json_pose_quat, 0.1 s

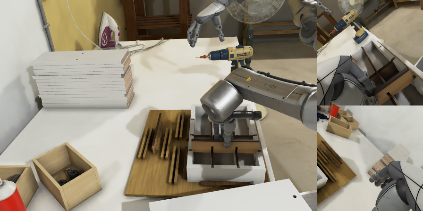R 463 -371 268, 0 0 -100, 100 0 0, 104, tips 9 -10 133, 25 112 135, 7 113 135, -11 113 131. L 530 57 103, -2 0 -100, 32 95 -1, 1, tips 17 -41 134, 25 -58 136, 7 -58 135, -12 -57 131. Base. Camera 789 760 676, -8 -86 -51, -99 15 -9
{"right": {"position": [0.463, -0.371, 0.268], "rotation": [0.001, -0.707, -0.707, 0.000], "gripper": 0.104, "thumb": [0.009, -0.010, 0.133], "index": [0.025, 0.112, 0.135], "middle": [0.007, 0.113, 0.135], "ring": [-0.011, 0.113, 0.131]}, "left": {"position": [0.530, 0.057, 0.103], "rotation": [0.012, -0.162, -0.987, 0.004], "gripper": 0.001, "thumb": [0.017, -0.041, 0.134], "index": [0.025, -0.058, 0.136], "middle": [0.007, -0.058, 0.135], "ring": [-0.012, -0.057, 0.131]}, "base": [0.000, 0.000, 0.000]}

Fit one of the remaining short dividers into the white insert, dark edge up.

{"right": {"position": [0.463, -0.371, 0.269]}, "left": {"position": [0.528, 0.057, 0.098], "rotation": [0.013, -0.162, -0.987, 0.004], "gripper": 0.000, "thumb": [0.016, -0.057, 0.128], "index": [0.023, -0.048, 0.132], "middle": [0.006, -0.055, 0.133], "ring": [-0.011, -0.055, 0.131]}}
